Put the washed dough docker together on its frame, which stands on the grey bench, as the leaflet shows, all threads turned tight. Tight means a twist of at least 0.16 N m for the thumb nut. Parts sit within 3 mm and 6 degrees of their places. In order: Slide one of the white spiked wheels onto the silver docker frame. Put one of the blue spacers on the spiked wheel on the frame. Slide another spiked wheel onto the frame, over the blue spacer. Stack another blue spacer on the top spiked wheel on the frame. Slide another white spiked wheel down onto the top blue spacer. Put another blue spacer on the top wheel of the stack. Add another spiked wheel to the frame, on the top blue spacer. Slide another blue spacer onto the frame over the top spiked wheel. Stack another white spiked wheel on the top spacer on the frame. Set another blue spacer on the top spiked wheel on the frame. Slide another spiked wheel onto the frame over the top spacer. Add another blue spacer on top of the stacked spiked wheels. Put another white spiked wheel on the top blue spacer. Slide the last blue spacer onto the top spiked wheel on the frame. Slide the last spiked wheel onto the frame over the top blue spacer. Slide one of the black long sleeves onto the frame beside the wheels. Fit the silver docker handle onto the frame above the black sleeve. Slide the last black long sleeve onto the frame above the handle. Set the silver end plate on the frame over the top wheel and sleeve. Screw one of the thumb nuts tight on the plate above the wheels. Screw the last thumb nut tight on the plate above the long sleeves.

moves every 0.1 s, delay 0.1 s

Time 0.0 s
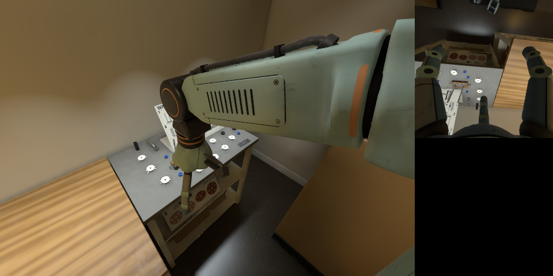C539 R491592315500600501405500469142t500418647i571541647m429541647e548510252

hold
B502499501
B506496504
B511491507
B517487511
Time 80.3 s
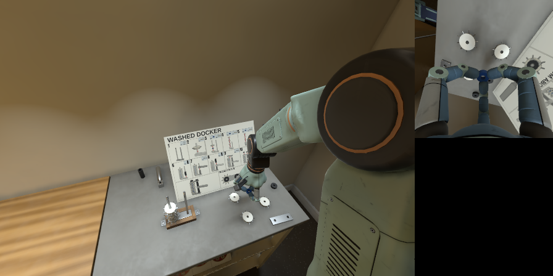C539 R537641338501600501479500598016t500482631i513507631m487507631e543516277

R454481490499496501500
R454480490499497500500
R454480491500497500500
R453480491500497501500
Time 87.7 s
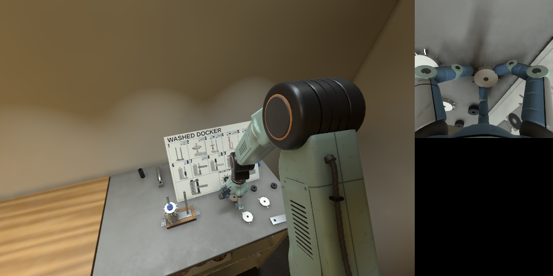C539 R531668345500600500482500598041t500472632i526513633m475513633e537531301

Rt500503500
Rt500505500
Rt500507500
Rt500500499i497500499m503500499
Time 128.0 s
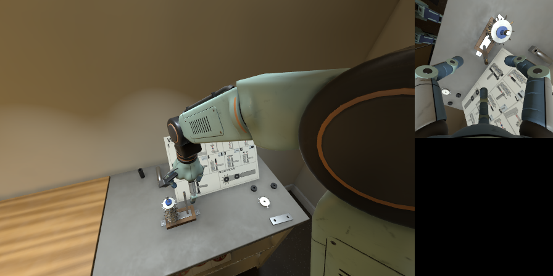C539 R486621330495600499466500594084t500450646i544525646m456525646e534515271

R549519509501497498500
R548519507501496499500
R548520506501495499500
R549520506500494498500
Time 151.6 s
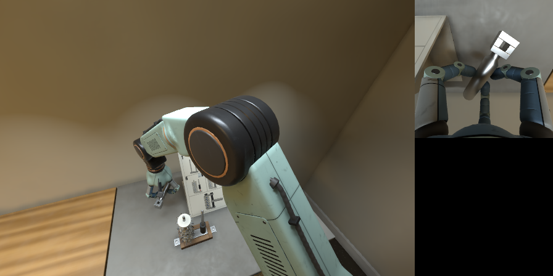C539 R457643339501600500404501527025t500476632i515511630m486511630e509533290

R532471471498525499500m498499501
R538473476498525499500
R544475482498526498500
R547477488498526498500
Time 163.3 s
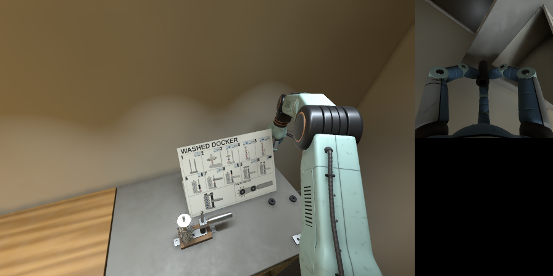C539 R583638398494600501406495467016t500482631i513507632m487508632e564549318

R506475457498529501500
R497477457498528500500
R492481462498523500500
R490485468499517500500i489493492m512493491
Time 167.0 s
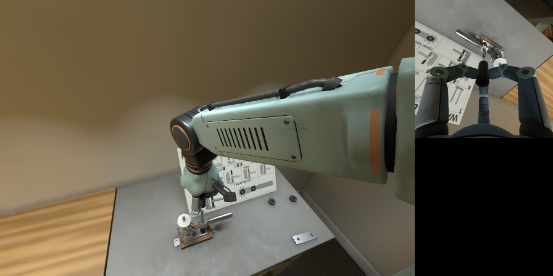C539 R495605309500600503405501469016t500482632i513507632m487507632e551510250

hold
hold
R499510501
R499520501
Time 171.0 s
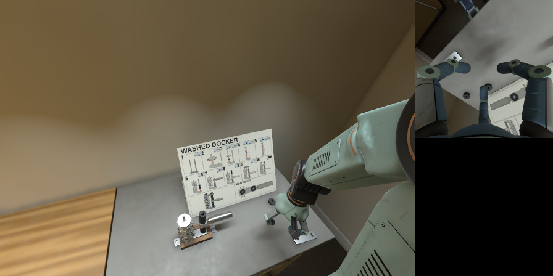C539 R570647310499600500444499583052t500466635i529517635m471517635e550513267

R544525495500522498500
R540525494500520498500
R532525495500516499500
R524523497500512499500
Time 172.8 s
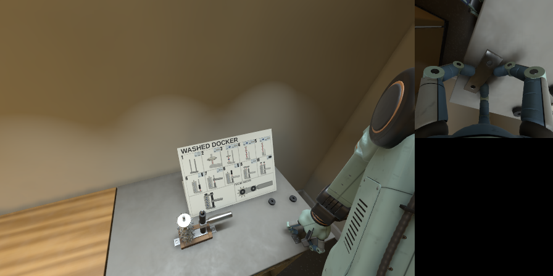C539 R592668307500600500476500597036t500474634i522514633m478514633e569524289

Rt500510497i495495497
hold
Rm503494498
R500501501
R499495501
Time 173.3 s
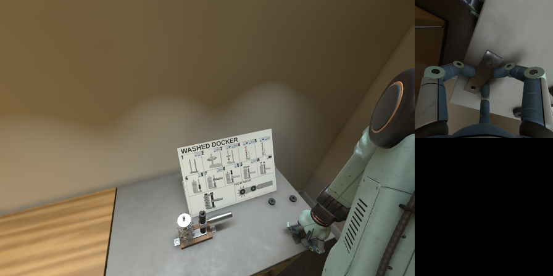C539 R592668307500600500476500597034t500475632i520514632m480515632e569524289

R497487502
R488478502
R478472503500499500500i498493498
R467471505
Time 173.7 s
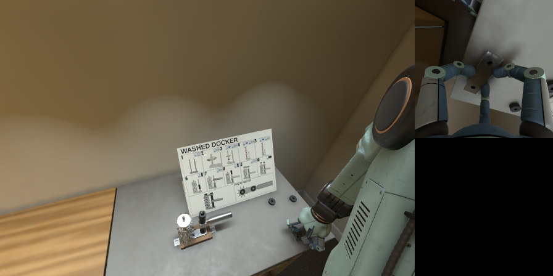C539 R588662308500600500476500597033t500475633i520515632m480515632e561518281

R460472507500499501500
R457474507i496495497m504495497
R456476506499499501500
R455477505
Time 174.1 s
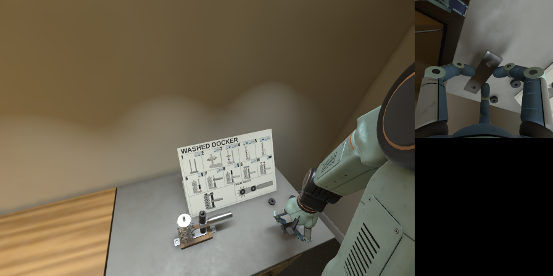C539 R573651310500600500475500597033t500475633i520515632m480515632e552514271

R455477505500499501500
R454477503
R453478502501499501500
R453478502
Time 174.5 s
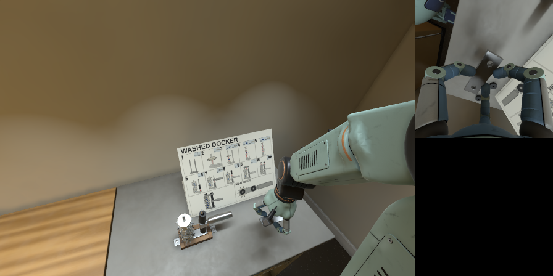C539 R551640312500600500474500596033t500475633i519515632m481515632e546510255

R454478503500499501500
R454478503500498501500
R453478502
R453478502501499502500
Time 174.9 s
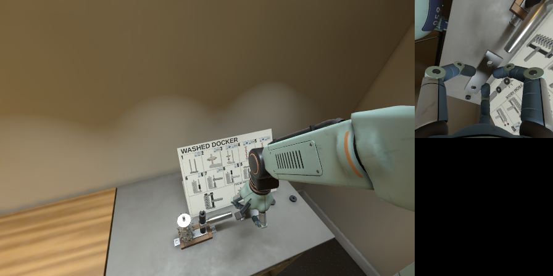C539 R534631313501600501472499596033t500475633i519515632m481515632e547510250

R453478502i497494498m503493498
R453479502500499501500
R453479502500499501500
R455480502500499501500
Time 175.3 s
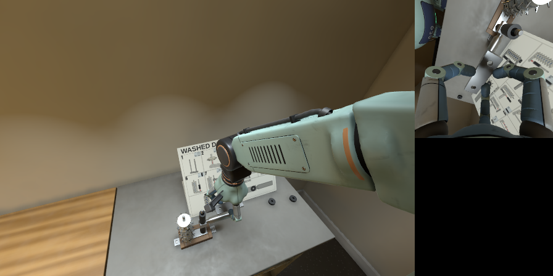C539 R514622314500600502471498596032t500475633i519515632m481515632e548510250

R458481502500499501500
R465484502500499501500
R471486502
R477490501500499501500
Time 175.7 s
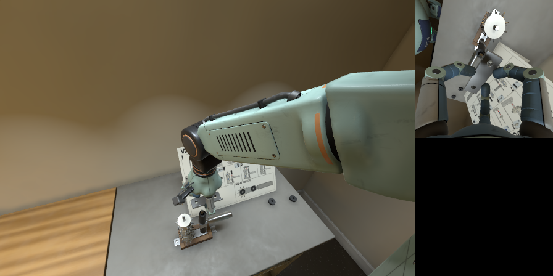C539 R495613315500600503469497595032t500475633i519515632m481515632e546510255

R483493500
R491496500
hold
hold
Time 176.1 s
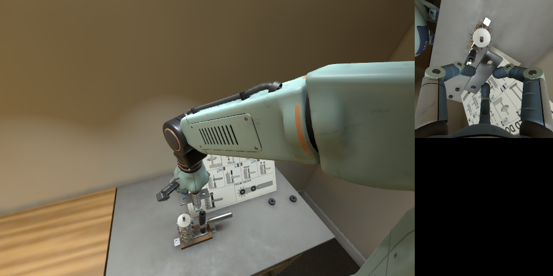C539 R489610315499600503469497595032t500475633i519515632m481515632e544511257

Ri498493498m502493497
hold
hold
hold
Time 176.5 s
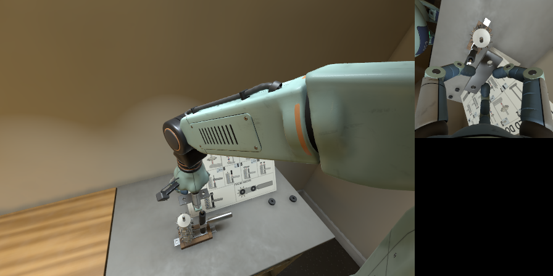C539 R489610315499600503469497595032t500475633i519515632m481515632e544511257

R499506494
R498513488
R498518487
R498520488499500501500
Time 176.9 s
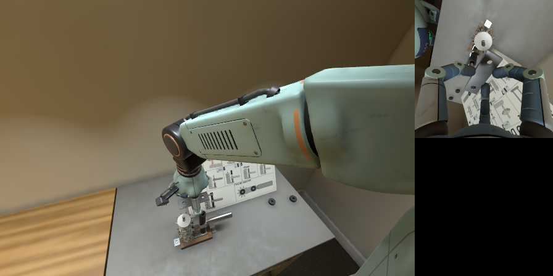C539 R488613312499600503469497595032t500475633i519514632m481515632e544511257

R498517492
R499514496
R500510499
R500507500
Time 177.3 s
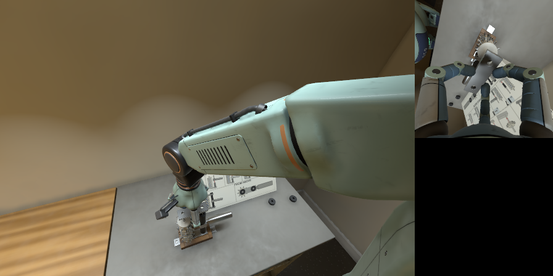C539 R488621309498600502469497595032t500475633i519514632m481515632e543511258

R500506500
R501506500
R501506500
R500505500
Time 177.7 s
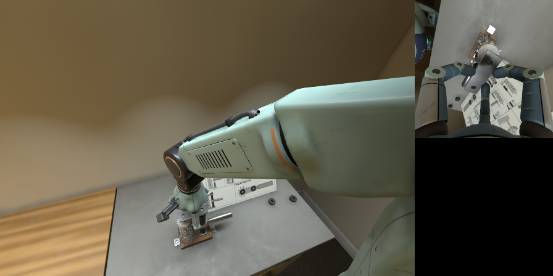C539 R488624309498600502469497595032t500475633i519514632m481515632e541511260

R500503500
hold
hold
R500505500t500506497i499496498m502496498
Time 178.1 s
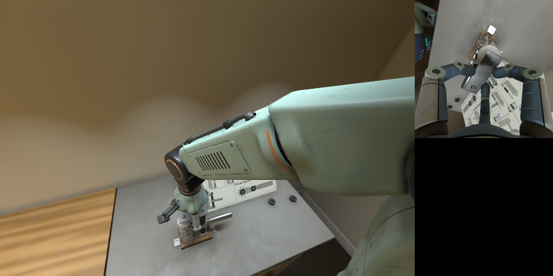C539 R488625309498600502469497595032t500475633i519514632m481515632e541512260

R500509500t500502499i500498499m500498499
R500508500t500499500i501500500m499500500
R500504500t500497500i503502500m497502500
R500498500t500494500i505503500m495503500
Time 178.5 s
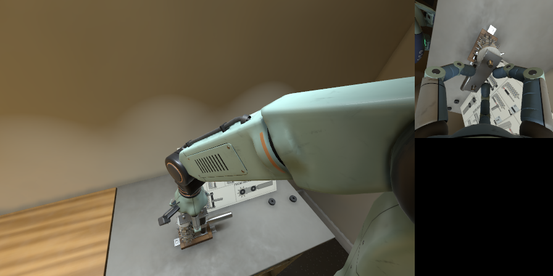C539 R488628309498600502469497595033t500474634i519515632m481515632e540512261

R500491500t500492501i508503500m491503501
R500482500t500495499i506501500m493501500
R500477500t500498499m496499500
R500479500i502499500
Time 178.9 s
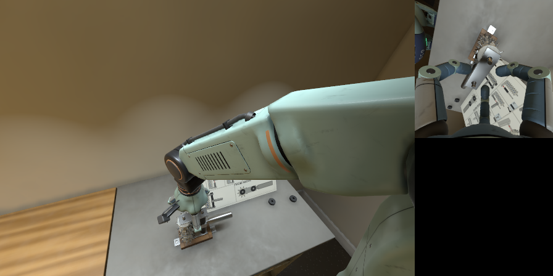C539 R488623309498600502469497595048t500467634i526517632m473517632e543511258

R500483500t500501499
R500490500
R500497500
hold
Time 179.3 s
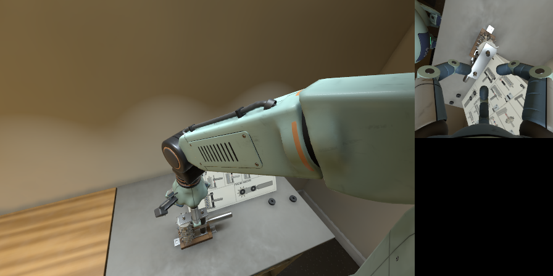C539 R488617309498600502469497595048t500468632i527516632m473516632e544511257

hold
Rt500500501m500500501
Rt500494506i505503506m495503506
Rt500479514i519510514m481510514
Rt500467514i529516514m471516514
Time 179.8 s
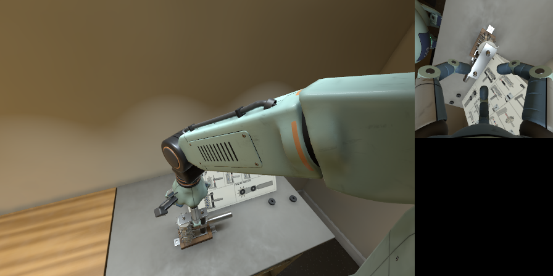C539 R488617309498600502469497595054t500465636i530518636m470518636e544511257

Rt500459508i533519509m467519509
hold
Rt500483498i516509498m484509498
Ri507504498
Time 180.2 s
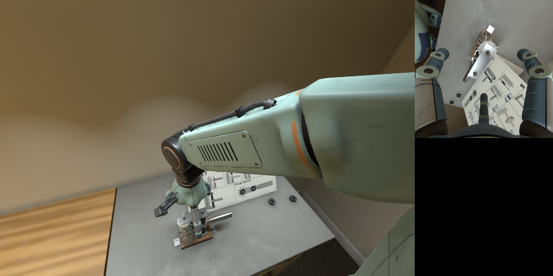C539 R488617309498600502469497595137t500422648i565538648m435538648e544511257

hold
Rt500499500i502501500m498501500
hold
R501500500t500505500i494497500m506497500
R508502504500499500500t500513500i489494500m511494500
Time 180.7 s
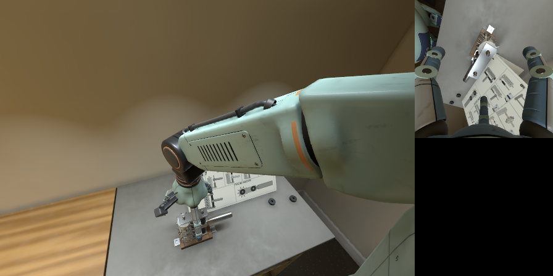C539 R488617309498600502469497595142t500418646i571541647m429541646e544511257

R516504508500497500500
R525505512500494500500t500510500i491495500m509495500
R531506515500492500500t500506500i490494500m510494500
R536508516501491499500t500505500i490494500m510494500
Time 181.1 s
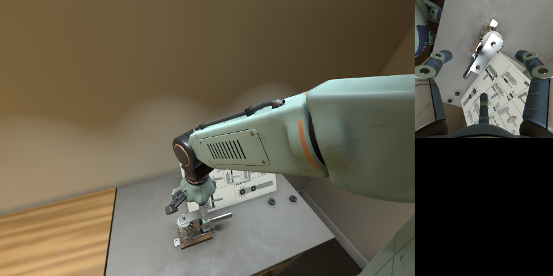C539 R494618312498600502464498593122t500431647i560535647m440535647e545510256

R539510516501489499500t500505500i490494500m510494500
R539512516500488499500t500506500i490494500m510494500
R539513515500487499500t500507500i490494500m510494500
R539513513500485499500t500508500i490494500m510494500
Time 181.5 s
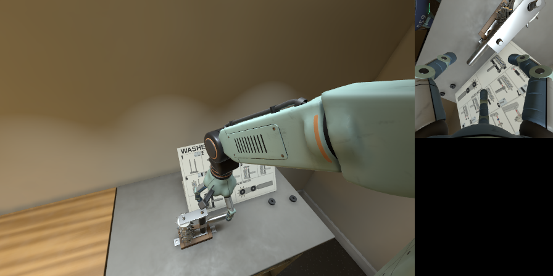C539 R510622319498600502450497587099t500438647i548528647m452528647e546510255

R538513511501485499500t500509500i490494500m510494500
R537513511501485499500t500509500i490494500m510494500
R537513511500485499500t500509500i490494500m510494500
R536513511500485499500t500511500i495497500m505497500
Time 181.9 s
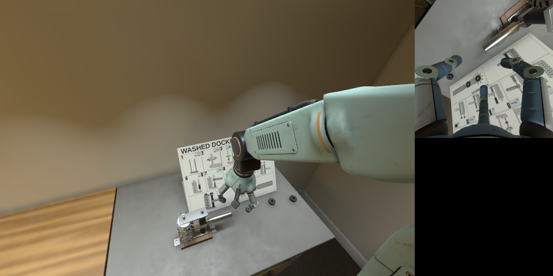C539 R527628324498600502432497573073t500449647i536521647m464521647e545511258

R536513511500485499500t500512500i496498500m505497500
R536513510500485499500t500512500
R535513511501484499500t500502499i494497499m506497499
R535514511501484499500t500504498i491495497m509495497
